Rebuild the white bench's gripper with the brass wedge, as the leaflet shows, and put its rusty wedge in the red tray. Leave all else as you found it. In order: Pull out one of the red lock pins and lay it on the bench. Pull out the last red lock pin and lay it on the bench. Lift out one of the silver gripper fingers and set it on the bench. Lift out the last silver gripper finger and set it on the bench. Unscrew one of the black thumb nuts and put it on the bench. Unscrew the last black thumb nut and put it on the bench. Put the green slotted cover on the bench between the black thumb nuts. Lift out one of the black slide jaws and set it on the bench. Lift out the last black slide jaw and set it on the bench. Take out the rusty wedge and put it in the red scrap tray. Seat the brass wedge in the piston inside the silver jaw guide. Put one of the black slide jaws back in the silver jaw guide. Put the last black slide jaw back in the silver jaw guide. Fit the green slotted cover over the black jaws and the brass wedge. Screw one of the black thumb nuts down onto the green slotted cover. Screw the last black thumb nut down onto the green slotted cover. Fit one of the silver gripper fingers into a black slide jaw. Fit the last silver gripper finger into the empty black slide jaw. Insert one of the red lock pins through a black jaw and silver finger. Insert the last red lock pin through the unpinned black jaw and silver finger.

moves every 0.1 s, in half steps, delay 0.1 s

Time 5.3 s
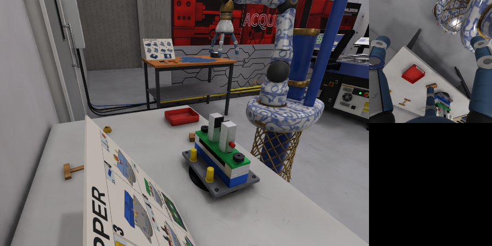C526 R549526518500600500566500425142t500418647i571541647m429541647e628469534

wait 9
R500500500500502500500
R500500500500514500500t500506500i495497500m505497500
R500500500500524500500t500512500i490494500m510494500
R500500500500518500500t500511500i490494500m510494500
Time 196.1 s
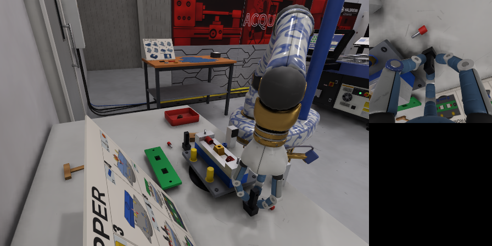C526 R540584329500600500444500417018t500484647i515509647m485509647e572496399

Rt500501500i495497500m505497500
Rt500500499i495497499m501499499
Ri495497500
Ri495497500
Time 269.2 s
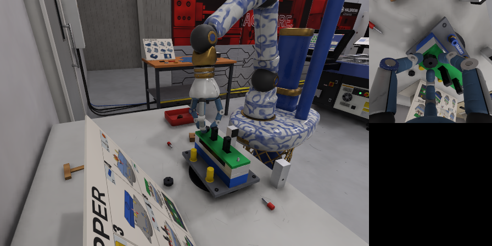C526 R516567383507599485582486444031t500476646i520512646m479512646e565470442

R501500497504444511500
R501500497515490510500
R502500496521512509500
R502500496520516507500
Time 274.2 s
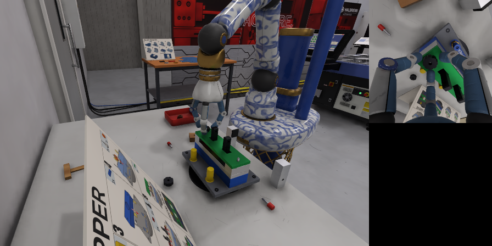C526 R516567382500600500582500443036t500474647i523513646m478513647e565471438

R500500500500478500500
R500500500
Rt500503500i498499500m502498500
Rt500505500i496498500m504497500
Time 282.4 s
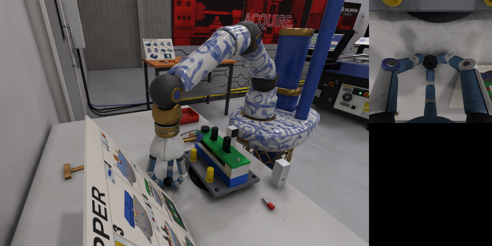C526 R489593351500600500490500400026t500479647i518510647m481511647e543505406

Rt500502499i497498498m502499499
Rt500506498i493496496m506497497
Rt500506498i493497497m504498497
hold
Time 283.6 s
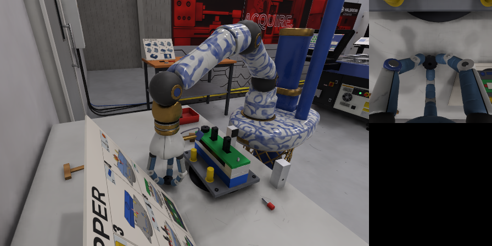C526 R489590351500600500490500400023t500480647i517510647m483510646e543504407

R534422494
R547414494500498500500
R553410492500496500500
R558412492t500505498i494495497
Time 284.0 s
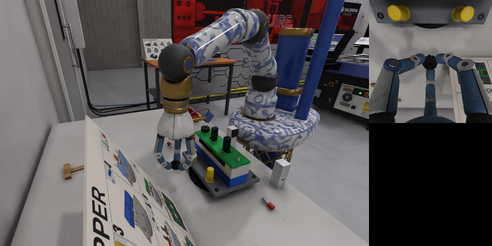C526 R497573350499600500492500400023t500480647i517510647m483510646e551494411

R566422490502496499500t500506497i493495496m506496497
R576434488502496499500
R588458488502496499500e553466511
R597484488501494497500i493495497e555468512
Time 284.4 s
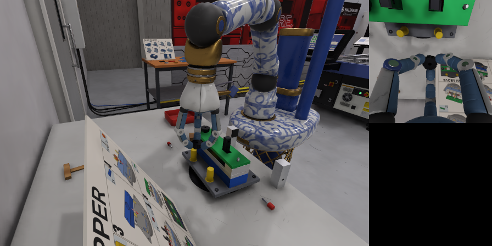C526 R510559348499600500495500400022t500480646i516509647m483510646e558488413

R597506488501494497500t500505498i494496498m505497498
R586518489500496500500m506496498
R558528492500496500500m505497498
R529530497i493495497m506496498
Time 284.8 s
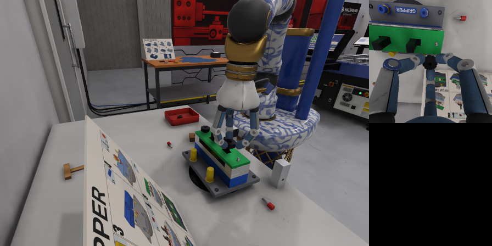C526 R529559346499600500498500400023t500480646i516509647m483510646e568482416

R509522499t500506498i493495496m506496497
Rt500504498i495496497m504497498
hold
Ri495497498
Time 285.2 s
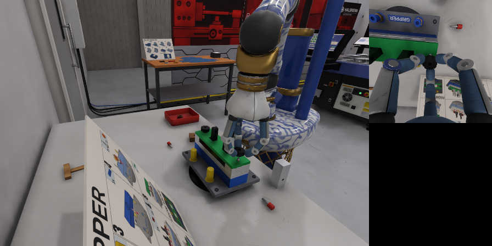C526 R533563345500600500499500400023t500480647i516509647m483509647e569481415

hold
R500502500502500499500
R500506500503500501500
R500510500503500501500
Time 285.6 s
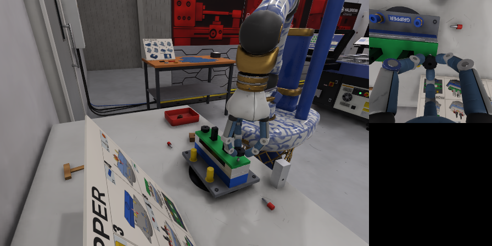C526 R533563345500600500499500400023t500480646i516509647m483509647e569482415

R500512500
R500512500
R500512500
hold
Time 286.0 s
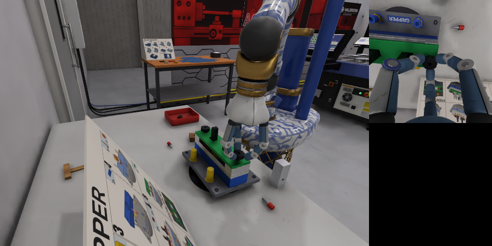C526 R533566345500600502499502400023t500480646i516509647m483509647e569483414

hold
Ri495495498m505497498
Rt500506498i494495497
R500500500500508500500i493495497m506496497
R500500500500546500500
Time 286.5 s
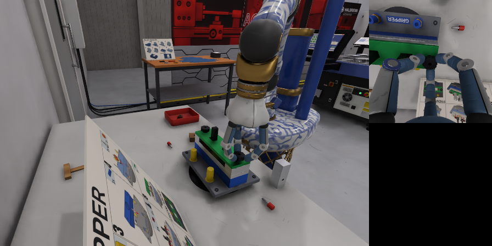C526 R533567345500600502499502400023t500480646i517509647m483509646e569483414

R498502501499588503500t500505498i494496497m505496498
R500500500499608503500m504496498
R500500500499612503500
R500500500499614503500t500506498i493496497m505495497
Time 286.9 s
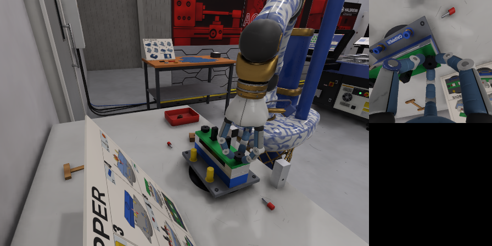C526 R533567345500600502441501420023t500480646i517509647m484510646e571483413

R501500502499606503500t500505499i494497498m504496498
R501500502500568500500t500501499i498499499m501499499
Rt500499500i501500500m499500500
R500500500500504500500t500498500i501500500m499500500
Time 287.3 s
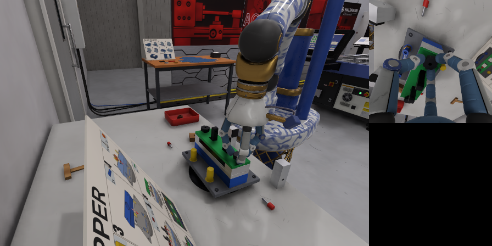C526 R533567345500600502405501468024t500480646i517509647m483511647e574484411

Rt500498500i502501500m498500500
Rt500497500i502501500m498501500
Rt500498500m498501500
hold
R500500500501498502500i502501500m499500500
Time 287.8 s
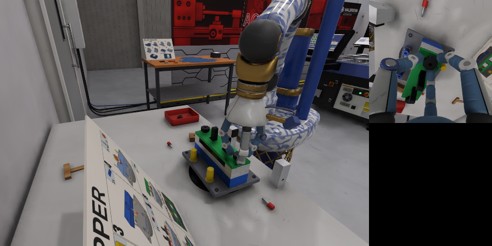C526 R533567345500600502405500469030t500477646i520510647m481512647e575484411

R500500500507492505500m499500500
R499498498515488505500i501501500
R501498497517484506500
R501500497519476505500
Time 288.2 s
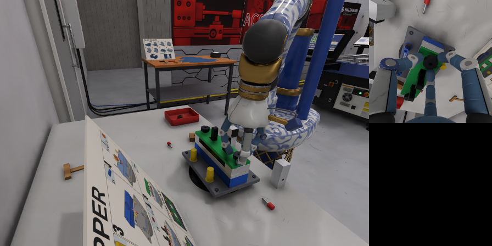C526 R533566345497600507407500464031t500477646i521511647m480512647e575485409

R502500499515444498500
R502502499510410490500t500499500
R500500500507392484500
R500498500509388483500
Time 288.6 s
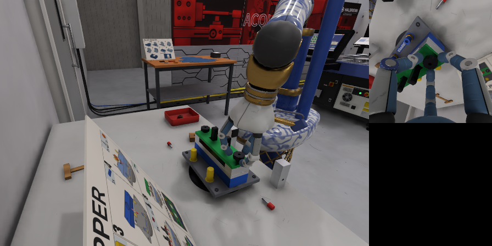C526 R533567345493599515435507424032t500476646i521512647m480512647e573487407

R500500500509388483500e485500506
R500500500508388482500
R500500500508388482500
R498500501508388482500
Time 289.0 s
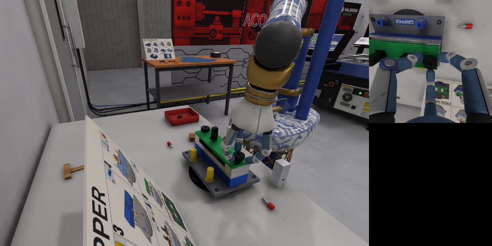C526 R533567345493599515503515401032t500476646i521512647m480512647e570487408

R500500500509388483500
R501500502509388483500
R500500500508388482500
R500500500508388482500
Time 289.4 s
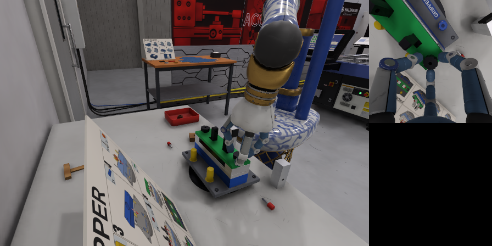C526 R533567345493599515576515436032t500476646i521512647m480512647e565487410

R500500500508388482500
R500500500508388482500t500502500i496498500m503498500
R500500500508388482500t500505500i495497500m505497500e487500505
R500498500507394484500i494497500
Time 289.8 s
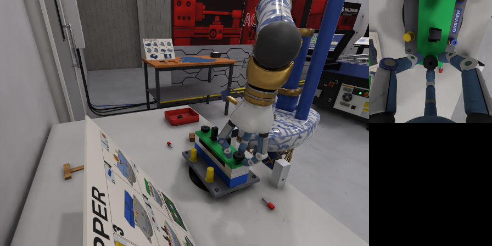C526 R533567345493599515599505513031t500476646i520511647m480512647e561488411

R500498500504432491500t500505500i499499499m505497500
R498500501t500500499m503498500
Rt500503499i493496497m506497497
Rt500504498i492495497m507497496
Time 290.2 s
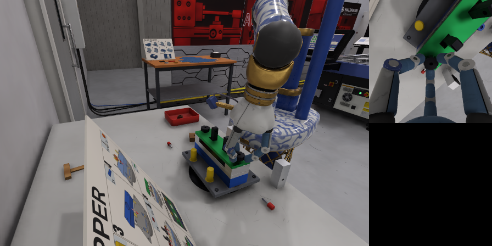C526 R533566345493599515580497560025t500480647i518511647m483509648e559488412

R500500500498508501500m506498497
R500500500497546506500i493497497
R500498500494586513500
R500498500494608517500i492498497m506497497
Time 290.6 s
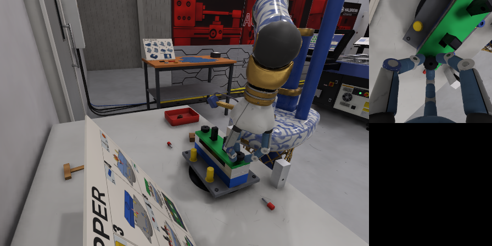C526 R533567345493599515591500540023t500480646i518509647m484510647e561487411

R500498500492612518500i491498497m507496497
R500500500492612518500t500505498m507495496
R500500500492612518500i490498497m508494496
R500500500492612518500m507494496
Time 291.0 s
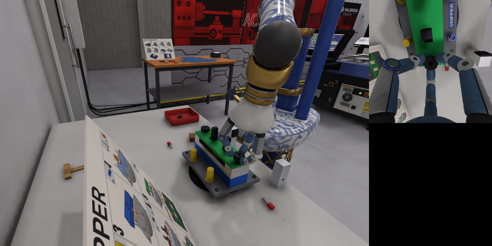C526 R533566345493599515595511471023t500480646i518509647m484510647e564487410

R500500500492612518500i491499497
R500500500491614517500i491500497m508494496
R499500498491614517500
R499500498492612518500
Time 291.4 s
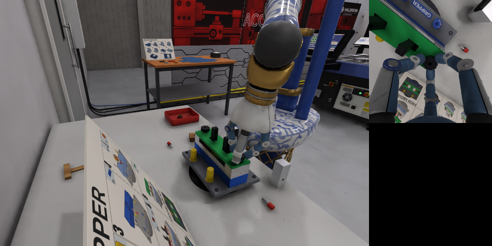C526 R533567345494599515531516406022t500480646i516508646m483509647e568487408

R497500499492612518500
R498500501492612518500e526504489
R498500501492612518500
R498500501492612518500
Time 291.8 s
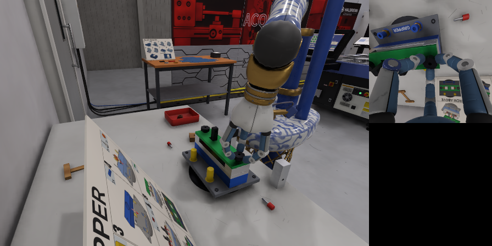C526 R533567345493599515451510413022t500480646i516509646m483509647e573488406

R498500501492612518500
R498500501492612518500
R498500501492612518500
R498500501492612518500
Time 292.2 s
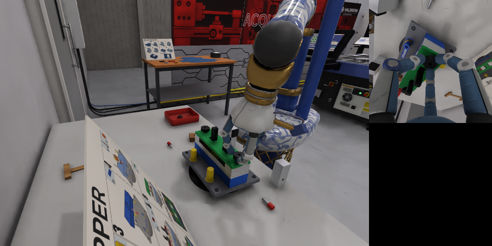C526 R533566345493599515406499467022t500481646i516509646m483509647e576489405

R498500501492612518500m509493495
R498500501492612518500
R498500501492614518500
R500500500492614518500
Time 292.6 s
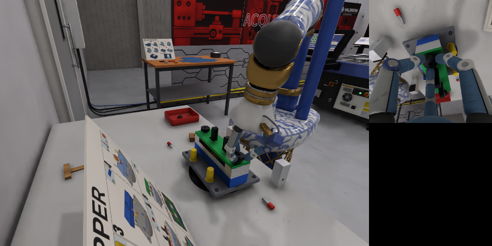C526 R533566345493599515418486555022t500481646i516509647m483509647e581491402

R501500502492612518500e529514486
R501500502492612518500
R500500500492604518500t500503499i495499498m507496497
R500502500495564512500t500501499i498500499m502498499
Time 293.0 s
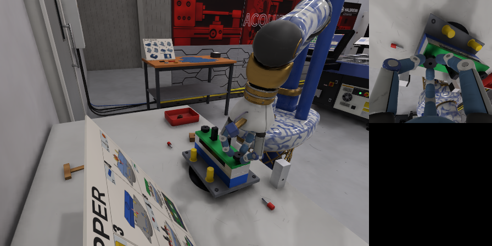C526 R533566345493599515477484596022t500481646i516510647m483509647e585493400

R500502500499514503500t500499500i501500500m499500500
R500502500503460494500t500499500m498500500
R500502500506418487500t500498500i501501500m498500500
R500500500509398483500t500497500i502501500m498501500
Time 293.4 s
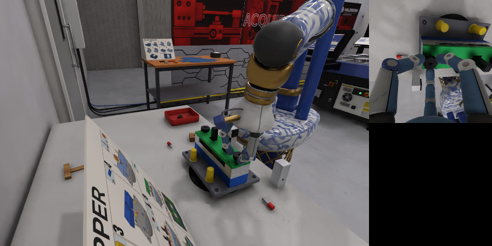C526 R533567345493599515493485599025t500480646i517511647m481510647e586493399

R498500501509394483500i502501500
R500498500507396484500t500499500m499501500
R500498500506396483500i502501500m499501500
R500500500508396482500
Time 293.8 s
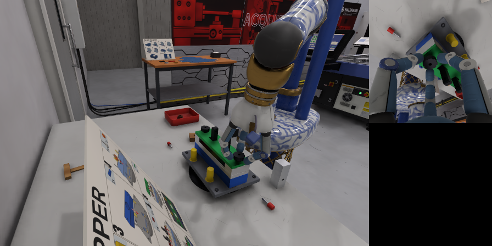C526 R533567345493599515426484565030t500477646i519512647m480511647e582491402

R500500500509396483500t500499501
R500500500507396484500
R500500500506396483500m500501500
R498500501508396482500e485496506
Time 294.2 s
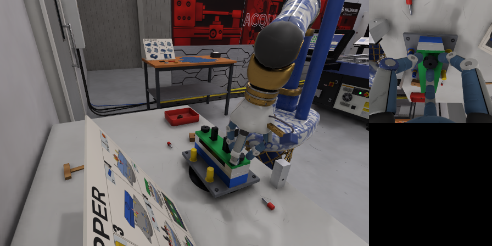C526 R533567345493599515401495486032t500476647i520512647m479511647e576489405

R500500500509396483500
R503500501507396484500
R501500502507396484500
R498498501509396483500
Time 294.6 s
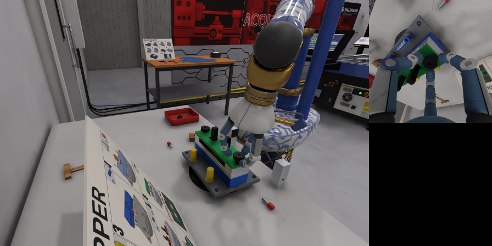C526 R533567345493599515432506427032t500476647i520512647m479512647e574488406

R499498498509396483500
R500500500508396482500
R501500502506396483500
R500500500507396484500
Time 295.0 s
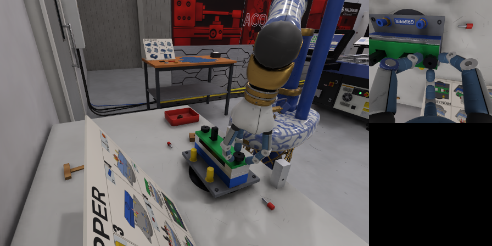C526 R533567345493599515502516401032t500476647i521512647m479512647e570487408

R500500500507396484500
R500500500509396483500
R498500501509396483500
R500500500507396484500
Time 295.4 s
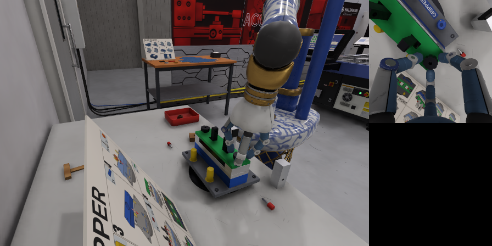C526 R533567345493599515571516431032t500476647i521512647m479512647e566487410

R500500500506396483500
R501500502507396484500e489500504
R500500500507396484500t500503500i497498500m504498500
R502498499507396484500t500505500i495496500m505497500
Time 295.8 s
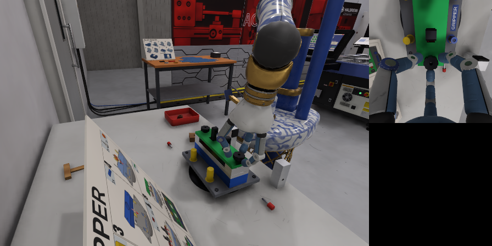C526 R533567345493599515600507501032t500476647i521512647m479512647e562487411

R498500501507402484500t500505500m506497500
R500500500506438490500t500505499i497498499m506497499
R500500500502478496500t500501500m503499499
R500500500500496500500t500504498i493495496m506497496
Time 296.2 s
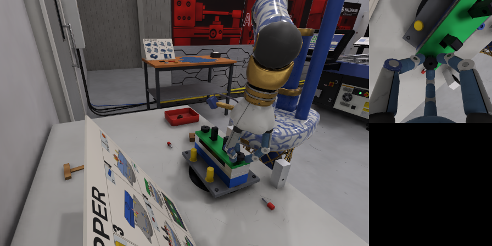C526 R533567345493599515580496560024t500480647i518511648m483510648e559488412

Ri492494496
R500500500498508501500i493494497
R500498500497546506500
R500498500494586513500m506496498
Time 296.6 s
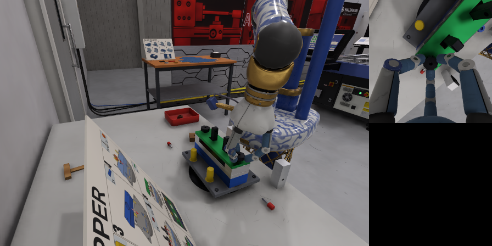C526 R533567345493599515580497560023t500481646i517511647m483510647e559488412

R500498500491608517500
R498498501492612518500t500505498i492496497m506495498
R498498501492612518500t500506498i491496497m506494497
R500500500492614518500i491497496m507493496
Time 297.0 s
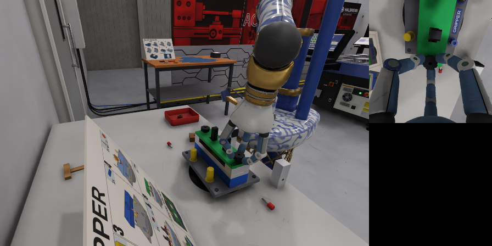C526 R533567345493599515598510484023t500480647i517509647m484511647e563487411

R498498501492614518500
R498498501491612517500t500507497
R498500501491612517500m507493496
R500500500492612518500
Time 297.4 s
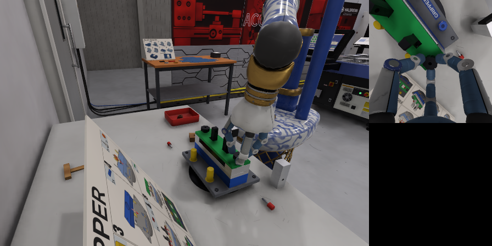C526 R533567345493599515553516417022t500480647i516509646m484510647e567487409

R500498500494612517500e527504487
R498498501492612518500i493497498m507493496
R498500501492612518500
R498500501492612518500
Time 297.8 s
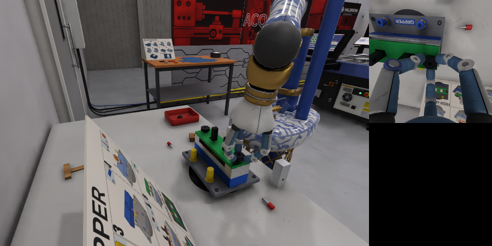C526 R533567345493599515483514402022t500480647i516509646m484510647e571487407

R500500500492612518500
R500498500492612518500
R500500500492612518500m506492496
R500500500492612518500
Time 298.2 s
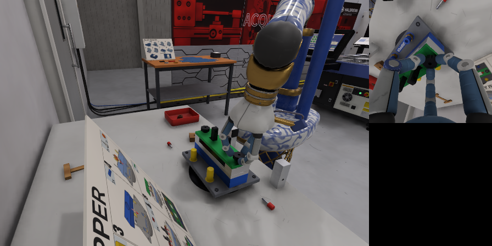C526 R533567345493599515416502446022t500481647i516510647m483510647e575488405

R500500500492612518500
R500500500492612518500
R500500500492612518500
R500500500492612518500
